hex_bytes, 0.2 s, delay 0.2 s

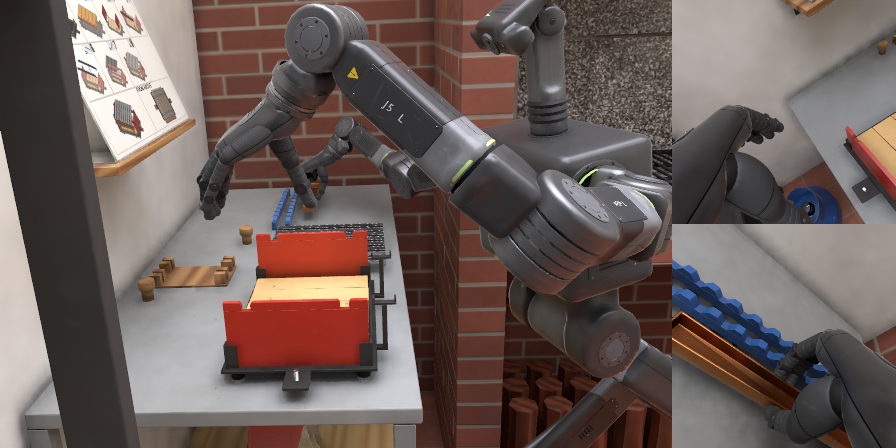R -97 506 1818, -12 99 0, -99 -12 4, 25, tips 15 25 124, 24 65 125, 7 66 125, -10 42 56, -22 41 51. L -101 217 763, 5 98 19, 99 -3 -13, 96, tips 15 12 123, 21 -106 124, 4 -106 125, -13 -107 122, -28 -104 102. Base. Camera 1364, -1 31 95, 100 5 0

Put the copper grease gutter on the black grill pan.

800800800800800800E54800800800800800800800800800800800800800800800800800800800800800000800800800800800800800800800800800800800800800800800800
